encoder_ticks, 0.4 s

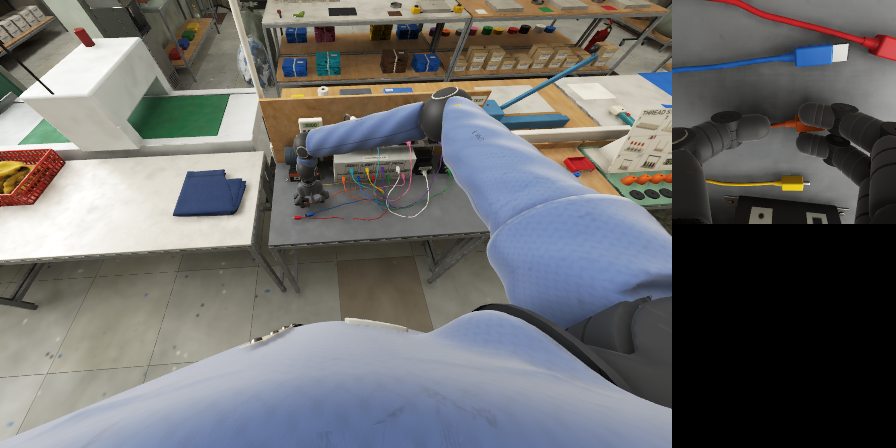R joints 78 11 -111 82 -62 -16 64, 779 65 12, 14 1 -99, -11 99 0, 24, tips 0 -24 159, 15 22 160, -15 23 160. Torso joints 878. Base. Camera 127 -8 878, 52 -3 -85, -6 -100 0
2931,2174,787,2976,1344,1861,2772,24,0,-24,159,15,22,160,-15,23,160,878,0,0,2048

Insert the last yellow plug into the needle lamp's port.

2942,2175,791,2984,1334,1869,2776,35,0,-28,159,15,28,160,-15,30,161,878,0,0,2048
